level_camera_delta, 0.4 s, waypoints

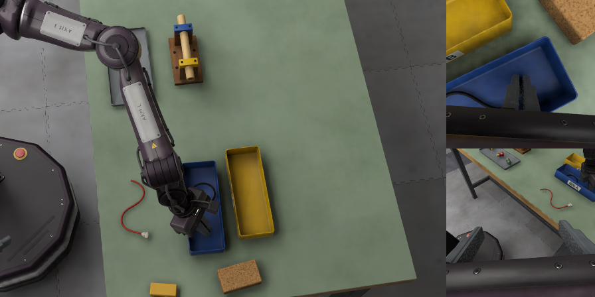R -428 1516 450, 51 59 63, 83 -13 -55, 110. L 59 1740 522, 42 88 -20, -42 0 -91, 4. Camera 1764, 5 92 39, 100 -6 0

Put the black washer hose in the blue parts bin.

R500500500500500500500 L500500500500500500515
